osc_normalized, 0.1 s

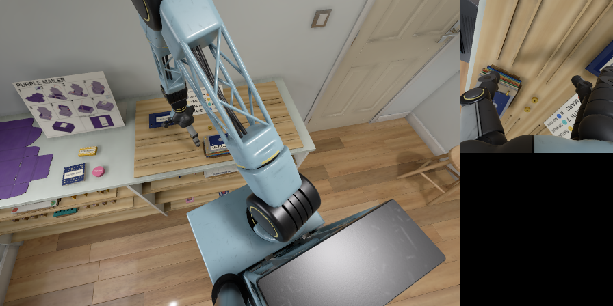R 626 107 99, 0 0 -100, 98 22 0, 146, tips 0 -86 176, 30 122 160, 0 84 178, -30 124 158. Camera -1 174 939, 44 -21 -87, -44 -90 0

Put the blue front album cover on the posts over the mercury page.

[0.157, 0.080, -0.022, 0.009, -0.001, 0.226, -1.00, 0.000, 0.000, 0.000, 0.000, 0.000, 0.000, 0.000, 0.000, 0.000, 0.000, 0.000, 0.000]
